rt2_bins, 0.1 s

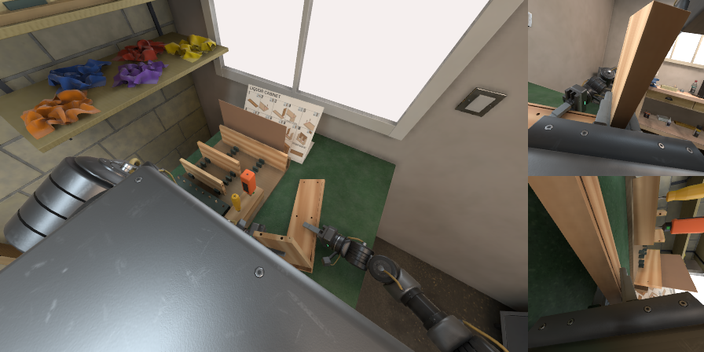R 412 27 37, 11 92 -38, -12 39 91, 15. L 248 61 164, 28 -95 17, -96 -28 0, 15. Base. Head 34 55. Camera 110 40 761, 47 32 -82, 56 -83 0

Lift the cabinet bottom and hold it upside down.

0 128 128 128 128 128 128 255 128 128 128 128 128 128 172 128 128 128 128 128
